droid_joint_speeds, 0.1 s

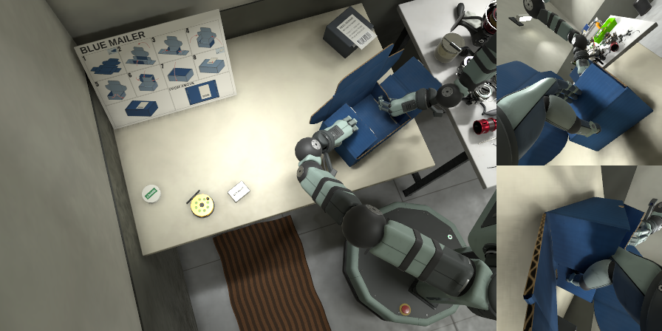R joints 105 31 0 115 -52 32 -146, 487 -212 38, 72 -19 -67, 26 97 0, 0, tips 14 28 105, 17 39 104, 4 39 101, -10 38 100. L joints 98 13 31 65 -35 -49 -82, 521 -5 114, -8 -34 -94, 22 91 -35, 64, tips 13 -1 105, 18 -78 106, 3 -77 105, -11 -78 102. Torso joints 755. Base. Camera 478 509 1291, 18 -22 -96, -80 -60 -1

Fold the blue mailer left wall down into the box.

[0.00, 0.00, 0.00, 0.00, 0.00, 0.00, 0.00, 1.00, 0.000, 0.000, 0.000, 0.000, 0.000, 0.000, 0.000, 0.000, 0.000, 0.000, 0.000, 0.000, -0.15, -0.04, 0.05, -0.10, -0.03, 0.02, -0.03, 0.21, 0.000, 0.000, 0.000, 0.000, 0.000, 0.000, 0.000, 0.000, 0.000, 0.000, 0.000, 0.000, -0.001, 0.000, 0.000, 0.00]
